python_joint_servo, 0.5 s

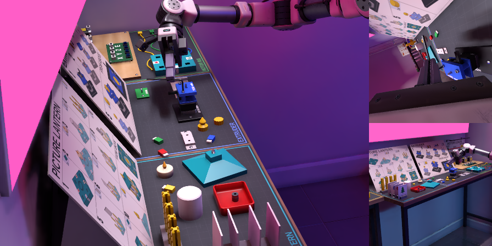R joints 59 67 -77 91 124 -75 28, 765 61 115, -3 89 -45, -6 -45 -89, 3. Torso joints 584. Camera 614 1486 763, 8 -87 -48, -100 -5 -7
arm.servo_j([1.028, 1.168, -1.338, 1.589, 2.160, -1.305, 0.481])
arm.gripper.move(0.003)
torso.move(0.584)

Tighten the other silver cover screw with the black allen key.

arm.servo_j([1.144, 1.151, -1.388, 1.751, 2.053, -1.127, 0.648])
arm.gripper.move(0.000)
